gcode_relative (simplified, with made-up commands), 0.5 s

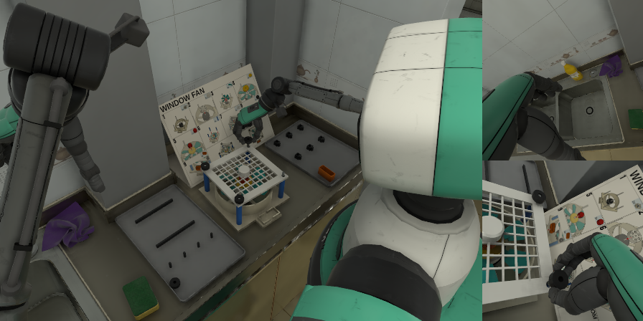R 499 -486 923, 0 0 -100, 84 55 0, 21, tips 16 28 124, 24 64 125, 7 64 125, -10 43 56, -22 42 51. L 424 172 1387, 0 0 -100, -100 0 0, 96, tips 15 12 123, 21 -106 124, 4 -106 125, -13 -107 122, -28 -104 102. Base. Camera 59 356 1719, 35 -64 -69, -87 -49 1

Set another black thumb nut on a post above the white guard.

T1 G91 G1 X0.0 Y-0.2 Z-6.8 A0.0 B0.0 C0.0 S6.3
